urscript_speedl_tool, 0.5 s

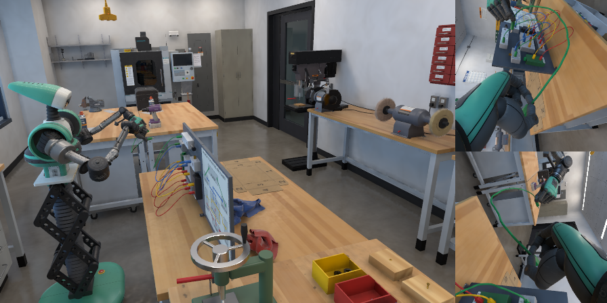R -510 533 1914, 54 74 41, -44 -17 88, 0, tips 17 39 106, 20 52 108, 7 44 65, -10 43 58, -22 41 53. L -605 569 2234, 58 80 14, -44 16 89, 0, tips 17 -38 106, 19 -51 108, 6 -44 65, -10 -42 58, -22 -41 52. Base. Camera 854, -1 31 95, 100 4 0

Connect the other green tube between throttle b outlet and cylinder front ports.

speedl(in_tool([0.000, 0.000, 0.000, 0.00, 0.00, 0.00]), a=5) # right
rq_move(254) # right
set_thumb([0.000, 0.000, 0.000]) # right
set_index([0.000, 0.000, 0.000]) # right
set_middle([0.000, 0.000, 0.000]) # right
set_ring([0.000, 0.000, 0.000]) # right
set_little([0.000, 0.000, 0.000]) # right
speedl(in_tool([0.000, 0.000, 0.000, 0.00, 0.00, 0.00]), a=5) # left
rq_move(255) # left
set_thumb([0.000, 0.000, 0.000]) # left
set_index([0.000, 0.000, 0.000]) # left
set_middle([0.000, 0.000, 0.000]) # left
set_ring([0.000, 0.000, 0.000]) # left
set_little([0.000, 0.000, 0.000]) # left
set_base([0.007, -0.032, 0.000])
